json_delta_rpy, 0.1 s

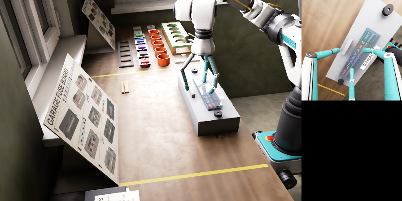R 556 134 109, 0 0 -100, -100 0 0, 87, tips 0 -52 200, 42 24 199, -42 24 199. Base. Camera 818 1018 666, -6 -83 -56, -99 11 -6

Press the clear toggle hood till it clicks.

{"arm": {"position": {"x": 0.1, "y": -0.2, "z": 16.1}, "grip": 0.66, "thumb": {"thumb_x": 0.0, "thumb_y": -6.0, "thumb_z": 0.0}, "index": {"index_x": 5.2, "index_y": 3.7, "index_z": 0.1}, "middle": {"middle_x": -5.4, "middle_y": 2.8, "middle_z": 0.0}}}
